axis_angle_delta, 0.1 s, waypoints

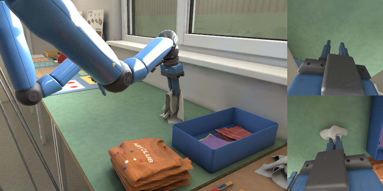R 658 1 916, 22 0 -98, -1 -100 0, 9. L 468 279 876, 30 0 -95, -95 1 -30, 31. Base. Camera 38 -713 1209, 52 80 -32, 84 -54 0

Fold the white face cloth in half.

right position: 1.3 -0.7 0.0; rotation: -0.22 0.97 -0.05 2.4; gripper: 0.4
left position: 0.0 0.1 0.0
base: 0.0 0.0 0.0
